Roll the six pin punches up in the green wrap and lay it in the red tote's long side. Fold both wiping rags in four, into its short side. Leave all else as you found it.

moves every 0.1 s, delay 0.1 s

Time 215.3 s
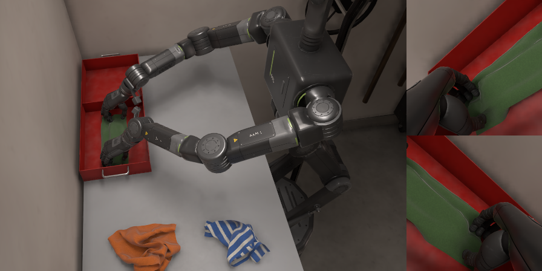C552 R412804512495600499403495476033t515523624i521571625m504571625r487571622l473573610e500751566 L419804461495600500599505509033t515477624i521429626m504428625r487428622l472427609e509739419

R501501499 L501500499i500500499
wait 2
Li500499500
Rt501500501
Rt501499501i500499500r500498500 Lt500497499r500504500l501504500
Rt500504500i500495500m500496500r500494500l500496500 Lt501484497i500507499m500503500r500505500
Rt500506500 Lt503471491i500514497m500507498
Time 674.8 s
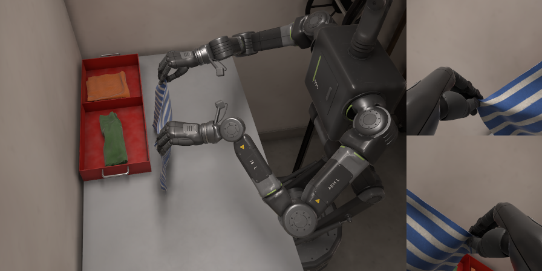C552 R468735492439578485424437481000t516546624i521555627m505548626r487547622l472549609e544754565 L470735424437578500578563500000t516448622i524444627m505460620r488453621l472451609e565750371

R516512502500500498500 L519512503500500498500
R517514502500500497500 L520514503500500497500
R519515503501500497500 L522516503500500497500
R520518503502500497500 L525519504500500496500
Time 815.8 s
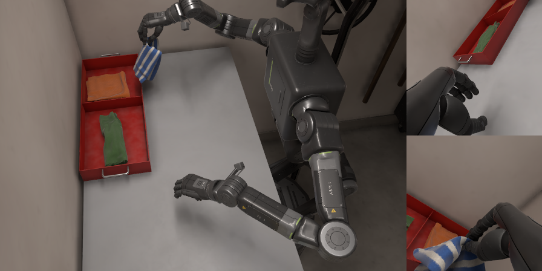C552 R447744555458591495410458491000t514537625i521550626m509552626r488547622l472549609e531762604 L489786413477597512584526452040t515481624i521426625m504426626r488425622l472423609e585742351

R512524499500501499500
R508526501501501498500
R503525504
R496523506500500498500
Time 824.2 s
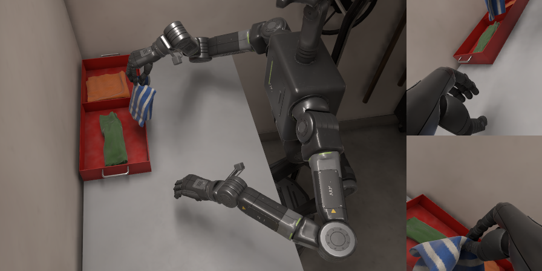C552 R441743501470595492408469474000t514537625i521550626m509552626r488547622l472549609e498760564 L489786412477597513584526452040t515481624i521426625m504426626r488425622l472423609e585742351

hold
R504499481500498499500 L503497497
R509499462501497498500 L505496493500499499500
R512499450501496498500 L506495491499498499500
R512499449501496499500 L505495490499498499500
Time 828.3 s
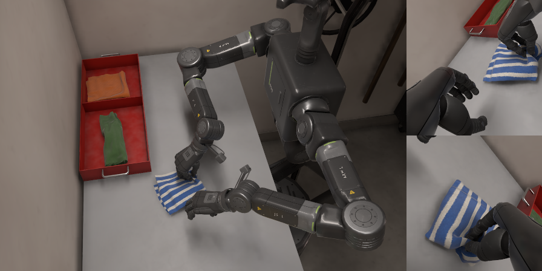C552 R489801439507600504412508454000t514537625i521550626m509552626r488547622l472549609e490746527 L500783395491600503595509470040t515481624i521426625m504426626r488425622l472423609e593715350

R509505506 L500500502
R505503504500500500500
hold
hold
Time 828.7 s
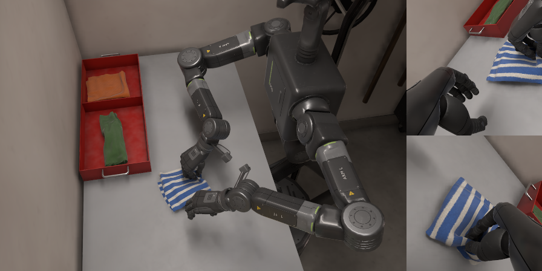C552 R492803440506600503412507454000t514537625i521550626m509552626r488547622l472549609e490746527 L500783395492600503595509470040t515481624i521426625m504426626r488425622l472423609e593716350

hold
hold
hold
L499499502
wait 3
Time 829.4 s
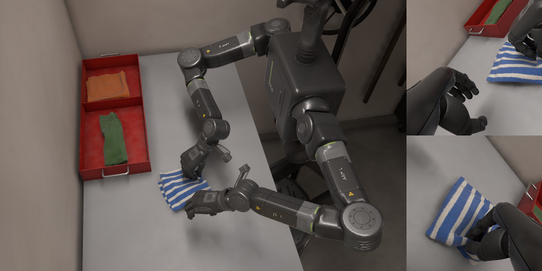C552 R492803440506600503412507454000t514537625i521550626m509552626r488547622l472549609e490746527 L500783395491600503595509470040t515481624i521426625m504426626r488425622l472423609e593717350

R500499501t506541478i497480490m496489493r500503500l500502501 L500499502t500497500i500502500m500501500r500502500l500502500
R501499501t503520491i499496497m496500497r500508500l498510502 L500500503t501489498i500506499m500504499
R501498502499500501500t501493499i499515500m497514500r499524502l499521501 L500501504t500496500i500502500m500502500
R501498502t501483500i499521500m498515500r500520501l501522500 L500501505t500501500
R500498502t502480500i499521499m498517500r501513499 L500501505
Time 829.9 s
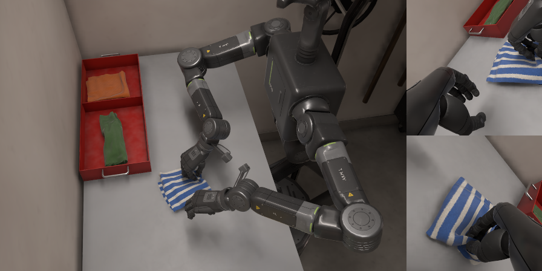C552 R493803440506600503412506454006t514537624i521557625m505560625r487562623l470563611e490746528 L500783396491600503595509470030t515474624i521430625m504428625r488427622l472425609e592718349

R501497501t500487500i500512500m499510500r501507498l501508499 L500500505i500499500
R501497502t500496500i500503500m500505500l501503499 L500500504i500499500
R500496502500500501500m500501500 L500501505
R499490504499499502500 L499503509499500499500
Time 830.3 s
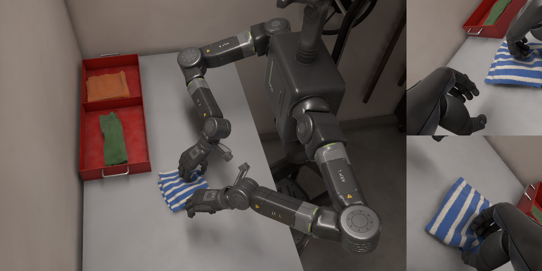C552 R493802441505600503412506454037t515521624i521573625m504573625r488572621l472575609e490746528 L500784397491600503595509470035t515478624i521428625m504428626r488427622l472425609e592720349

R499484505498497503500 L499506513
R498481509498496504500 L499507517500500499500
R495482512498495503500 L499509520500500499500
R492485516498493503500 L499510524499500498500
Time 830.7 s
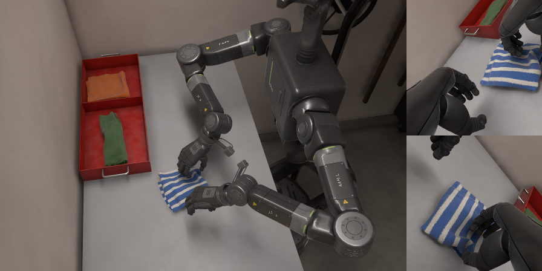C552 R492796443501600501413501450036t515521625i521572626m504573625r488573621l473575609e489743532 L499787402493600503595508470035t515478624i521428625m504428626r488427622l472425609e589731349

R488489520498491502500e495488529 L499511528
R487491522499489502500 L498511529
R487492521499490501500 L497510527500500499500
R493495513499493500500 L499506517
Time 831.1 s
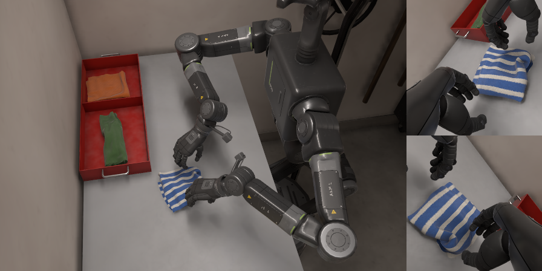C552 R487792451498600499421497439036t515521625i521572626m504573625r488573621l473575609e488738545 L499792413495600502595506470035t515478624i521428625m504428626r488427622l472425609e582748352

R497497506 L500502507
hold
hold
hold
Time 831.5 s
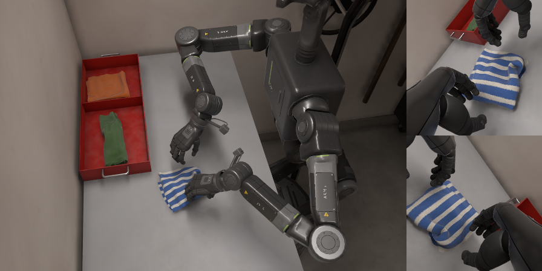C552 R486791453498600498423497436036t515521625i521572626m504573625r488573621l473575609e488738547 L499793416495600502595505470035t515478624i521428625m504428626r488427622l472425609e581750353

R504502500500507500500t500504500i500498500m500499500r500498500l500498500 L501499501500506500500t500499500i500501500m500501500r500502500l500502500
R508504498500514500500t501509498i500495499m500498499 L502499501500512500500t501489498i500506499m500504499
R511505495500517500500t500504500i500498500m500499500 L502498500500515501500t500498500i500502500m500501500
R510505494501517500500t500499500m500499500 L503498500500515501500t501489498i500506499m500504499
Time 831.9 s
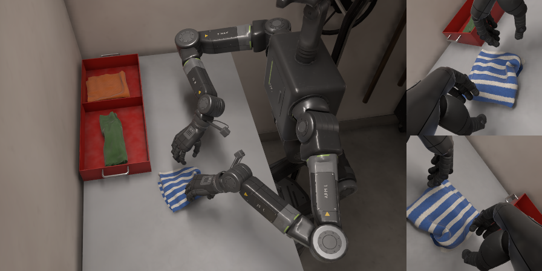C552 R488792452498600498416497446029t516527624i521569625m504572625r488571621l473573609e488741542 L499793416496600503592505460028t516473623i521431625m504430625r488429622l472427609e582747352

R510505495501517499500 L503499499500515500500t499505501i500498500m500499500
R510505496500517499500e504507475 L502499500500515500500
R508506497500515499500 L502499501500514500500
R507507498501512499500t500499500 L503500502500512500500
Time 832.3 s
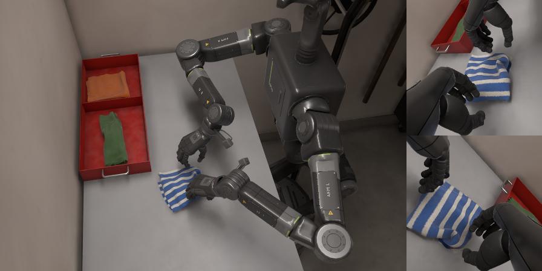C552 R492795450499600499406498467031t515524624i521570626m504571625r488571621l473573609e489744532 L500793415496600503581506442030t515475624i521430625m504430625r488429622l472427609e583744351

R506509499501510499500 L502501502500510500500
R505509499501508499500 L502501503500508500500
R504509499500506500500 L502501503500506500500
R502509500500503500500 L501501502500504500500
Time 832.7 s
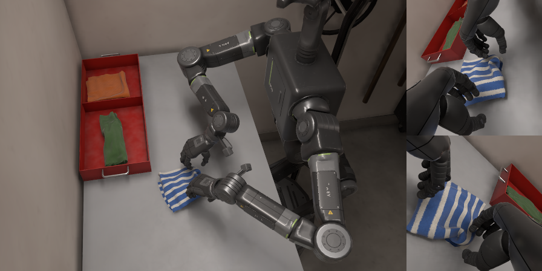C552 R494799449500600500402500480032t515523624i521570626m504571625r488571621l473573609e491748528 L501793416496600504573505431032t515477624i521430625m504429625r488429622l472427609e582745351

R502509501500502500500 L501501502500503500500
R501509501 L500501502500502500500
R500509501 L500500502500502500500
R500508501 L500500502
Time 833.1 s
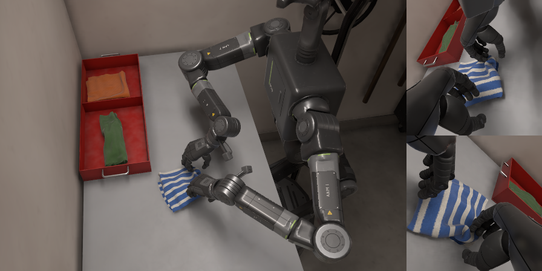C552 R495803448500600500401500483032t515523624i521570626m504571625r488571621l473573609e492750527 L501794416496600504570506429032t515477624i521430625m504429625r488429622l472427609e582745352

R500505501
L501500501
hold
hold
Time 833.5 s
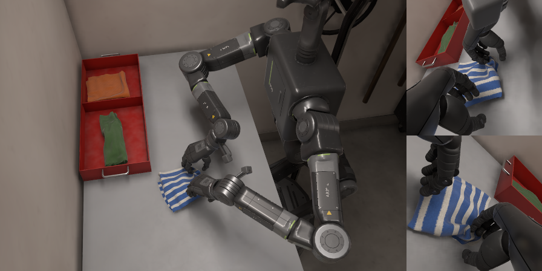C552 R494805448500600500401500483032t515523624i521570626m504571625r488571621l473573609e492751527 L502795416496600504569506428032t515477624i521430625m504429625r488429622l472427609e582745352

hold
R499500501t500505500i500494500m500495500r500496500l500495500
R498501501500501501500
R498502501t500505500i500494500m500495500r500496500l500495500
R499502500499500501500t500504500i500494500m500495500r500496500l500495500
